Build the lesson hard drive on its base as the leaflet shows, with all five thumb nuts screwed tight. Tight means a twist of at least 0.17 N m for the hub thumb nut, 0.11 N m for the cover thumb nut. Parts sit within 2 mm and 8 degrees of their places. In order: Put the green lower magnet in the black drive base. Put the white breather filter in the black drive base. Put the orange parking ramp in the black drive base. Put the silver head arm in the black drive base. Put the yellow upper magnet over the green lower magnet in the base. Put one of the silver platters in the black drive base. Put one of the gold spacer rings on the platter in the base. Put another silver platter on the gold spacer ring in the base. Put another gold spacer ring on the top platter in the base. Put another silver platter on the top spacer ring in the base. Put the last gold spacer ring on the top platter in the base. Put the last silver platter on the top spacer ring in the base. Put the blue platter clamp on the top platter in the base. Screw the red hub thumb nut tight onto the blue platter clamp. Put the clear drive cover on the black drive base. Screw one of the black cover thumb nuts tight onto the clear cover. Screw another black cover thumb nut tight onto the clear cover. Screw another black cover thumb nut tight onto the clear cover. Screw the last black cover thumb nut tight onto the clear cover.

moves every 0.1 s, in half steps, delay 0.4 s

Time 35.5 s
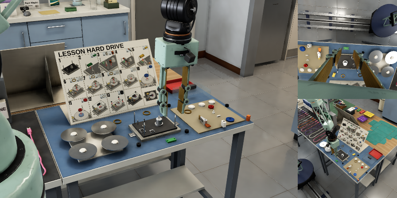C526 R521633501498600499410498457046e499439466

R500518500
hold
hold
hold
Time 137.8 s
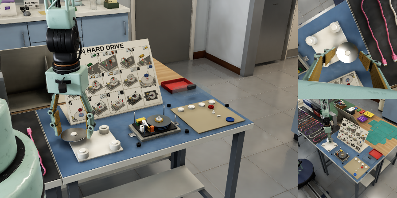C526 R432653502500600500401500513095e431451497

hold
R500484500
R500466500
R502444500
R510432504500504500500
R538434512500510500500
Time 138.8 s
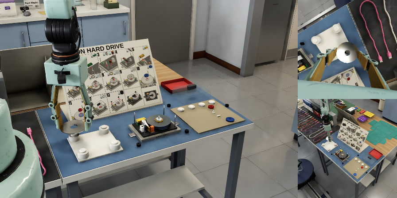C526 R432643502500600501401500513092e432441491

R614494532500528498500
R614498530502528496500
R614500530502528496500
R614500530502528496500
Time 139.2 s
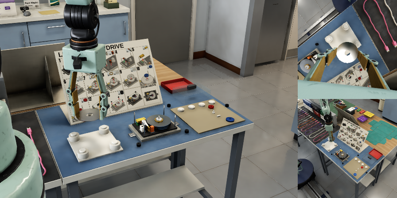C526 R452634508499600500405499531092e451434483

R614500530500528496500
R612500532500528496500
R612502532502528496500
R602506528502526496500
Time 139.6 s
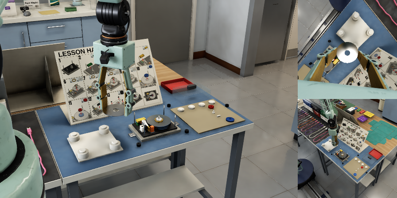C526 R475634515498600500413499550092e467437481

R588508524502522496500
R560516516502516494500
R534528510502510494500
R514546506
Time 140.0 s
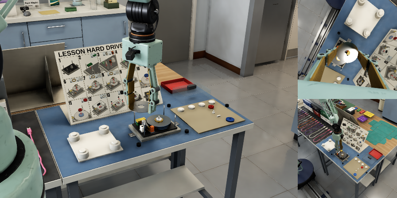C526 R498634522498600499425499566092e481442479

R502558502
R498554500
R498536500
R500516500
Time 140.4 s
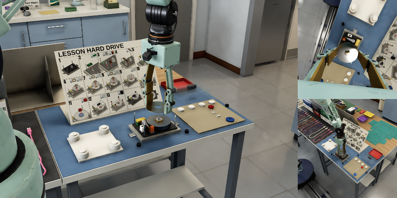C526 R509638525499600500432499574092e487448481

hold
hold
hold
hold
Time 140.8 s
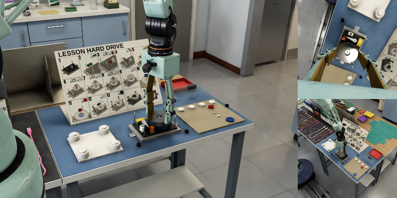C526 R509647525500600500432500574092e488454484

hold
hold
R498504500
R498510500
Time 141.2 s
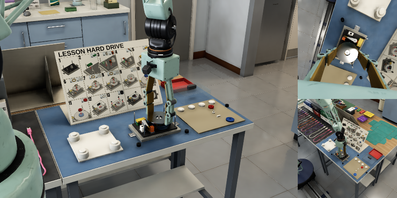C526 R509647525500600500432500574092e488454484

R500512500
R500510500
hold
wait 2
R500502500500500500514
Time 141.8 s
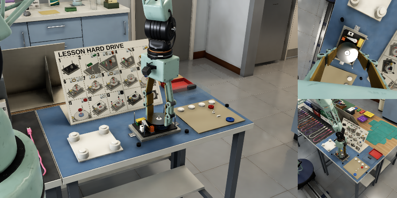C526 R509649525500600500432500574092e488455485

R500502500500500500508
hold
hold
hold
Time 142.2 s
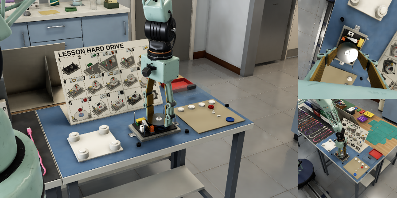C526 R509649525500600500432500574092e488456485

hold
R500496500
R500484500
R500468500
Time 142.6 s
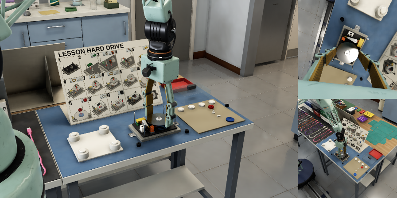C526 R509650525500600500432500574100e488456485

R500452500
R502442500
R510450502
R524466506498500502500
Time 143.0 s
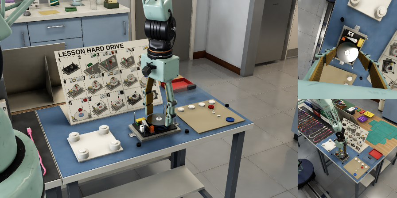C526 R509647525500600500432500574100e488453484

R554484512
R582490516
R600496518
R604500520
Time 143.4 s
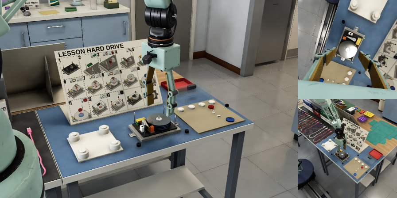C526 R511637526500600501432500574100e487446479

R608502522
R608500522
R608502522
R608502522
